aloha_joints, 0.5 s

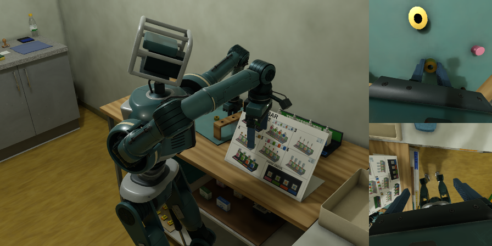R joints 134 18 -102 83 -49 98 -116, 413 -50 446, 0 0 -100, 0 -100 0, 110. L joints -41 113 -72 82 -135 -36 37, 37 688 23, 0 0 -100, 36 93 0, 29. Torso joints 438. Base. Camera 715 -1022 1073, -43 75 -50, 88 48 -4
[-0.715, 1.968, -1.259, 1.427, -2.359, -0.624, 0.650, 0.27, 2.344, 0.318, -1.786, 1.457, -0.852, 1.706, -2.033, 1.00, 0.438, 0.000, 0.000, 0.000]

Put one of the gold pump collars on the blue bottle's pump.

[-0.701, 2.072, -1.356, 1.484, -2.300, -0.713, 0.705, 0.00, 2.344, 0.317, -1.786, 1.457, -0.852, 1.706, -2.033, 1.00, 0.438, 0.000, 0.000, 0.000]
